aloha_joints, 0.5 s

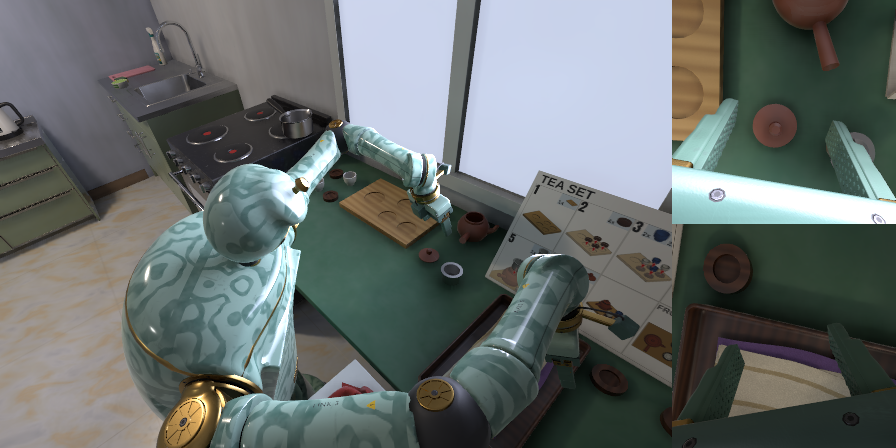R joints 125 7 -108 62 -117 95 -131, 707 -73 891, 32 -14 -94, -40 -92 0, 70. L joints 134 62 -108 118 117 -106 121, 545 322 899, 29 18 -94, 54 -84 1, 73. Torso joints 150. Base. Camera 375 -400 1519, -11 76 -64, 99 5 -12
[2.347, 1.076, -1.880, 2.059, 2.042, -1.855, 2.113, 0.66, 2.178, 0.118, -1.879, 1.074, -2.047, 1.657, -2.289, 0.63, 0.150, 0.000, 0.000, 0.000]

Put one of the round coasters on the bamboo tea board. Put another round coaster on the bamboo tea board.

[2.348, 1.075, -1.880, 2.059, 2.043, -1.856, 2.114, 0.66, 2.188, 0.175, -1.887, 1.133, -2.052, 1.657, -2.261, 0.63, 0.150, 0.000, 0.001, 0.025]
